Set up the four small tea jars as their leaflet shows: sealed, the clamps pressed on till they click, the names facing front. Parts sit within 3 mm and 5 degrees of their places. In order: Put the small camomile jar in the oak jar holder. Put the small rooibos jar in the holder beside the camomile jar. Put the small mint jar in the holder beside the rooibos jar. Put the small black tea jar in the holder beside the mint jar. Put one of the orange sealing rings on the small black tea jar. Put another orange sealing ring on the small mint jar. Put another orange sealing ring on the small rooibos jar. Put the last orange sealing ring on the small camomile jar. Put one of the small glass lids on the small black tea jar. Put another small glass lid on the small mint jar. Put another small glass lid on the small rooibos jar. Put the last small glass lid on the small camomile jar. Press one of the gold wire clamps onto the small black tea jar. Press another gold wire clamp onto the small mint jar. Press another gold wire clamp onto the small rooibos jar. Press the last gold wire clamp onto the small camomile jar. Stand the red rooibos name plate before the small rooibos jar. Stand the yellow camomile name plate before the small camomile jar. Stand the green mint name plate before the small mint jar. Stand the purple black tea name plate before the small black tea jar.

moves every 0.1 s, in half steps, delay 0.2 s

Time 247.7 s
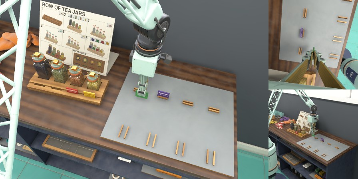C552 R513678387499600501474501403003e463507324

R382498517499500509500
R383498518
R382496520500498507500
R383496523502498508500
R383496523
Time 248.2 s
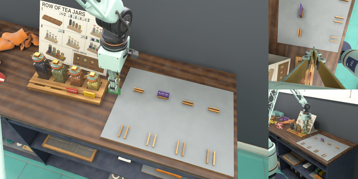C552 R483677391497600501474500403003e448503323

R383498523
R383498523500498507500
R384496525
R385496528502498508500
R385498528
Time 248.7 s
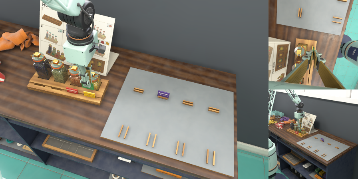C552 R453676397496600501475500403003e434501323

R385504528
R386512529500500507500
R395526530
R411538527
R439550518
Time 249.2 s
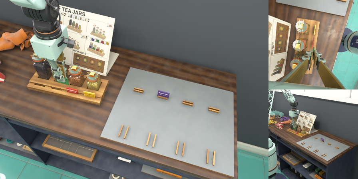C552 R425678404495600501476500403003e423502328

R466552511
R486544504
R496530502
R500516500
hold
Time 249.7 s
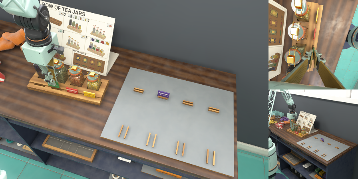C552 R416690406492600502476500403003e420507339

R499500502
hold
hold
hold
R501508503
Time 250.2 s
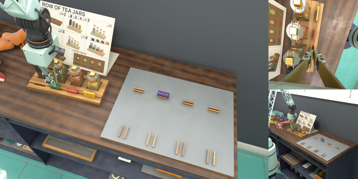C552 R416690407492600502476500403003e420507340

R501516505
R502516508
R502508508
R501508505
R501510503502500501500
R503510502
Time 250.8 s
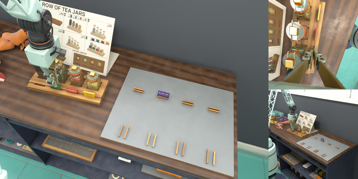C552 R416692408492600501476499403003e421509343

R506504501501500498500
R502506501498500492500
R496506502496500486500
R495506501499500486500
hold
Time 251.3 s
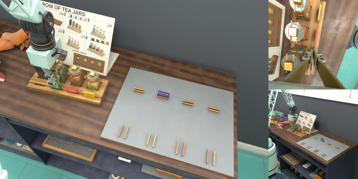C552 R417694408494600500476498403003e419510346

R499500502
R501500503500500500500
hold
hold
R499506502
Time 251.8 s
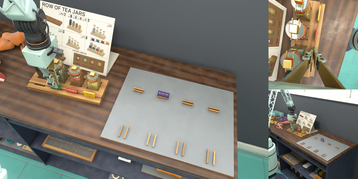C552 R416695408499600499476499403003e417510346

R499510502501500498500
R499512502
hold
R499504502
R499502502500500500510
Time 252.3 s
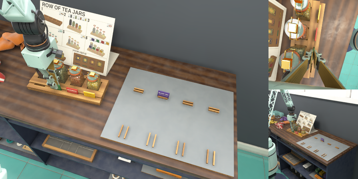C552 R416696408500600500476500403003e417511347

R500502500502500501507
hold
hold
hold
hold
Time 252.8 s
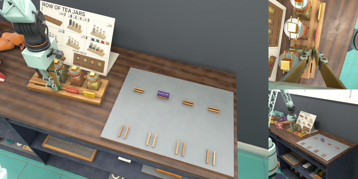C552 R416697408499600500476500403013e417511347

hold
hold
hold
hold
hold
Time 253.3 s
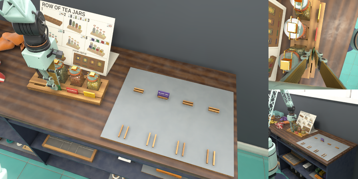C552 R416697408499600500476500403013e417511347

hold
hold
hold
hold
hold
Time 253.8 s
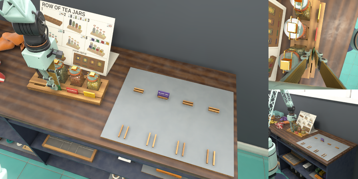C552 R416697408500600500476500403013e417511347

hold
hold
hold
hold
R500488500
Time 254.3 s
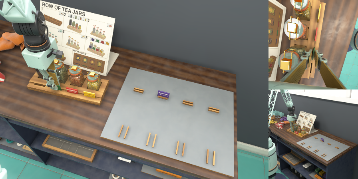C552 R416697408499600500476500403013e417511347

R500474500
R504452498
R512438495
R535436483
R559448474
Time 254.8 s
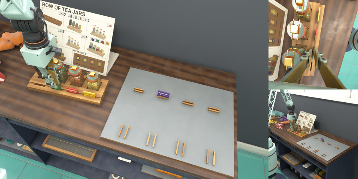C552 R416690408500600501476500403013e418507339

R584466463
R601478457498502499513
R611490455
R614500459
R616506467
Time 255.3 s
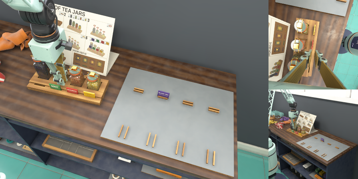C552 R438679398498600501476501403026e427502326

R617506468497502494500
R617506473
R617506477499502495500
R620508484
R622508489497502494500
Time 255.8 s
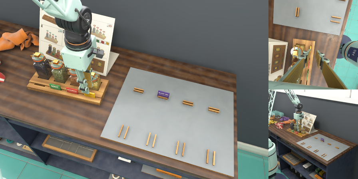C552 R465680392498600501475500403026e441502324

R621508494497502494500
R620508500
R621508503499502495500
R620508509
R619508513
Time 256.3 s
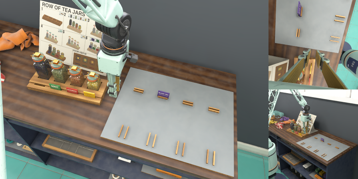C552 R495681390497600500474500404026e457507327

R619508518499502495500
R620508523
R618508527
R613508533
R606510533
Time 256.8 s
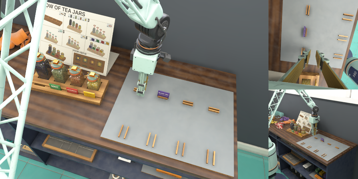C552 R526683394497600500472499404026e475515333

R585512528
R561516522
R534520513
R513524505
R502516501
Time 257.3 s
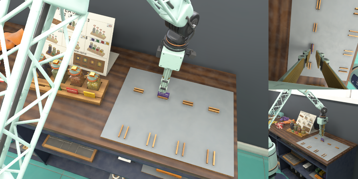C552 R547685401498600499472499404026e487524339

hold
R500502500
hold
hold
R500510500
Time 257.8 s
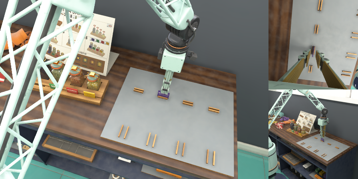C552 R548688401500600500472500404026e487524340

R500520500
R500534500
R500538500
R500534500
R500522500
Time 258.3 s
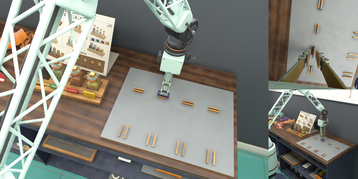C552 R548693401500600500472499404026e489527342

R500510500
hold
hold
R498500499500500500474
hold
R500500500
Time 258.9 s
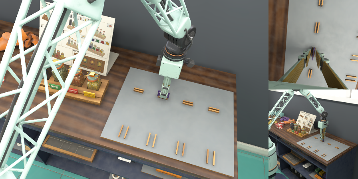C552 R548697401500600500472500404026e490528343

hold
hold
hold
hold
hold
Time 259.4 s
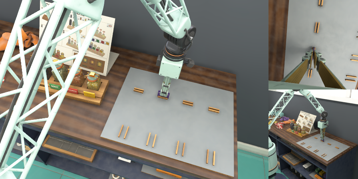C552 R548697401500600500472500404003e490528343

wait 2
R500488500
R498474499
R490454497
R478442494
R451438485
R422448478
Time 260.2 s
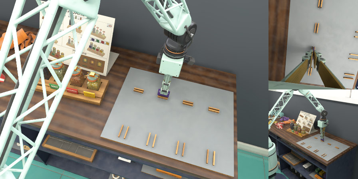C552 R547691401500600500472500404003e486523339

R401464475
R392476475500500504500
R387488479
R385492480
R383496483499498506500
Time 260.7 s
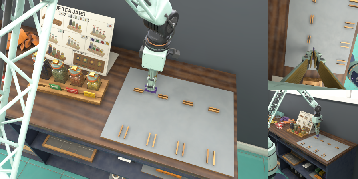C552 R524680395501600501472501404003e468511330

R383496486
R383496490499498509500
R383496495
R384496498
R382494501500498507500
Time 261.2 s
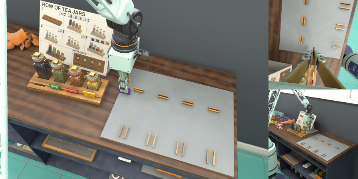C552 R494679391500600501473501404003e451505325

R382496504
R380496507499498509500
R382496513
R383496515501500510500
R382496520
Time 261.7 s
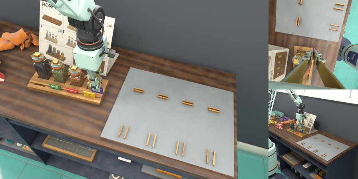C552 R461677392498600501474500403003e437501322

R385496524502498508500
R385496528
R386496529501498510500
R386498534
R387498536
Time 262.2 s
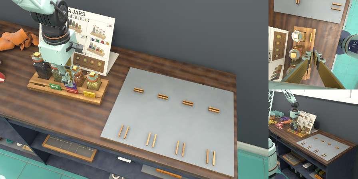C552 R434676397497600501475501403003e425500323

R388504542502498508500
R390512543
R399526543
R414538538500500507500
R442548529
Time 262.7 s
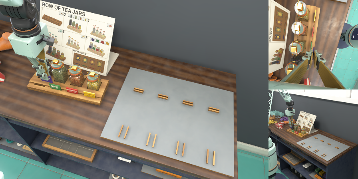C552 R405677407494600502476500403003e413503331

R467550518
R486544508
R496532502
R502516501
hold
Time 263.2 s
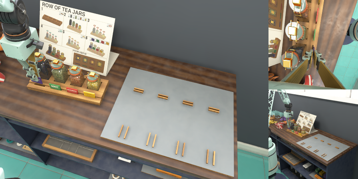C552 R394689412492600501476499403003e410509342

hold
hold
hold
R499508502
R501514503
R500514507
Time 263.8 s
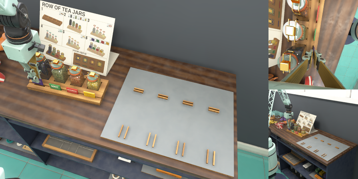C552 R395690412491600502476500403003e410509343

R502508508
R501508505
R502510501
R503508499
R504504500
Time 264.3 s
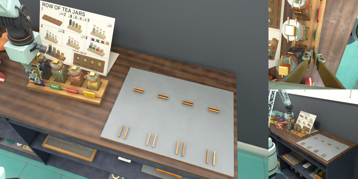C552 R395693413491600502476500403003e410511346

R500506500498500492500
R497506501496500486500
R495506501498500487500
R499502502500500496500
R499500502501500498500
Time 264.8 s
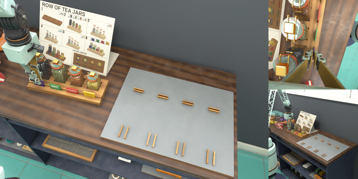C552 R395695413498600500476499403003e406512348

R500500500
hold
hold
R500506500
R498510499499500497500
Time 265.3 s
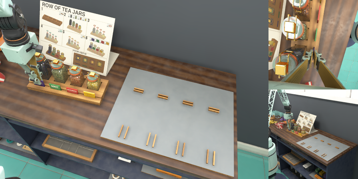C552 R395695413499600500476500403003e406512348

R498510499
R500506500
hold
R500502500502500501510
R500500500502500501507
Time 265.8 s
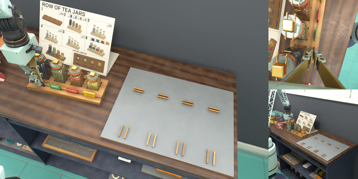C552 R395697413500600500476500403003e405513350

hold
hold
hold
hold
R500490500
R498476499
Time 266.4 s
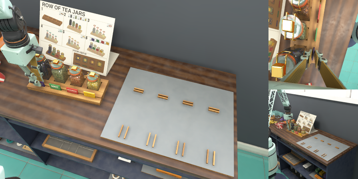C552 R395697413500600500476500403013e405513350

R499458495
R504446489
R521434475
R543430465
R566430462
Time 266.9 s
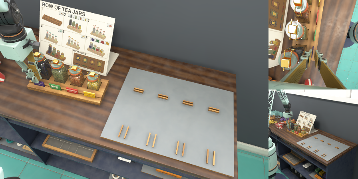C552 R397683410500600501476501403013e407507339

R580436465
R592442468
R598448471497500498540
R603456474495500497540
R604460477496500495540
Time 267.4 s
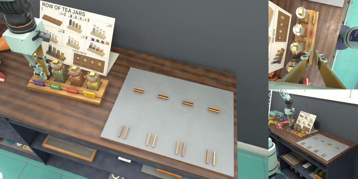C552 R417669402498600502476501403013e418499319

R606464480498500496540
R605468482499500495540
R598478487499500495540
R584482491499500495527
R561490494
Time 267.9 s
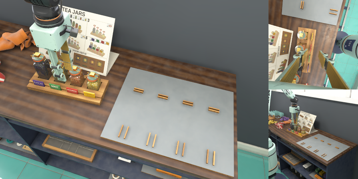C552 R443660397498600501476500403067e426497310

R537496496
R517500498
hold
hold
hold
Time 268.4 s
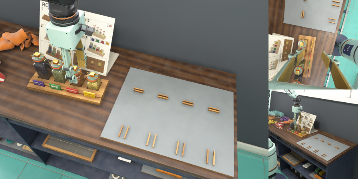C552 R452658396499600501476500403080e429497309

hold
hold
hold
hold
hold
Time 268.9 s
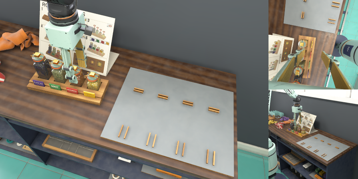C552 R452658396500600500476500403080e428497309

hold
hold
hold
hold
hold
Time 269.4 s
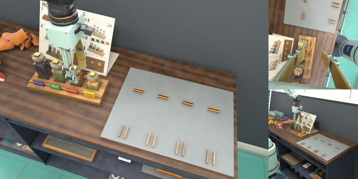C552 R452658396500600500476500403080e428497309

done
